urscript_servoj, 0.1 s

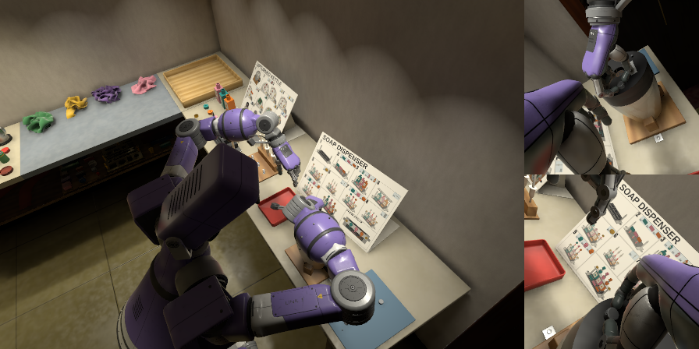R joints 122 30 -97 118 59 -66 68, 473 29 199, 1 0 -100, 87 49 1, 8, tips 18 31 106, 18 62 108, 6 45 63, -10 43 56. L joints 119 60 -83 100 118 -71 -42, 483 184 261, 1 0 -100, -18 98 0, 45, tips 15 -6 124, 15 -88 125, 7 -44 74, -10 -40 66. Torso joints 436. Base. Camera 105 -502 1151, 26 63 -74, 87 -48 -11
servoj([2.1357, 0.5171, -1.7007, 2.0611, 1.0243, -1.1523, 1.1809]) # right
rq_move(235) # right
set_thumb([0.018, 0.031, 0.106]) # right
set_index([0.018, 0.062, 0.108]) # right
set_middle([0.006, 0.045, 0.063]) # right
set_ring([-0.010, 0.043, 0.056]) # right
servoj([2.0813, 1.0527, -1.4569, 1.7428, 2.0526, -1.2350, -0.7366]) # left
rq_move(137) # left
set_thumb([0.015, -0.006, 0.124]) # left
set_index([0.015, -0.088, 0.125]) # left
set_middle([0.007, -0.044, 0.074]) # left
set_ring([-0.010, -0.040, 0.066]) # left
set_torso([0.436])
set_base([0.000, 0.000, 0.0000])

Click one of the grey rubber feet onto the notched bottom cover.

servoj([2.1353, 0.5165, -1.7006, 2.0611, 1.0253, -1.1525, 1.1810]) # right
rq_move(220) # right
set_thumb([0.017, 0.026, 0.106]) # right
set_index([0.017, 0.067, 0.108]) # right
set_middle([0.006, 0.044, 0.067]) # right
set_ring([-0.010, 0.041, 0.060]) # right
rq_move(136) # left
set_thumb([0.015, -0.005, 0.125]) # left
set_middle([0.007, -0.043, 0.074]) # left
set_ring([-0.010, -0.040, 0.065]) # left
